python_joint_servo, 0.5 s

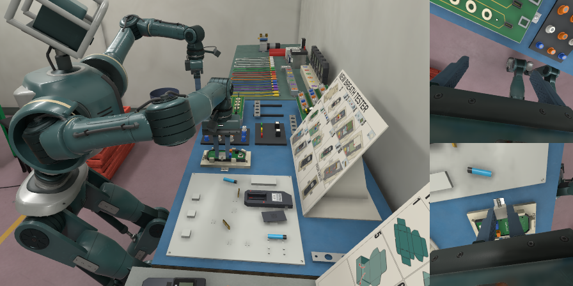R joints 104 21 -102 94 -77 82 -12, 452 -46 64, 0 0 -100, -99 12 0, 20. L joints -26 117 34 112 114 -86 35, 388 343 145, 0 0 -100, 0 -100 0, 110. Torso joints 270. Base. Camera 403 -881 567, 3 87 -49, 100 -6 -5
right.servo_j([1.821, 0.363, -1.787, 1.648, -1.341, 1.434, -0.205])
right.gripper.move(0.020)
left.servo_j([-0.458, 2.043, 0.597, 1.959, 1.992, -1.494, 0.614])
left.gripper.move(0.110)
torso.move(0.270)
base.move(0.000, 0.000, 0.000)

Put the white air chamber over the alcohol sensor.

right.servo_j([1.756, 0.160, -1.778, 1.274, -1.337, 1.453, -0.314])
right.gripper.move(0.018)
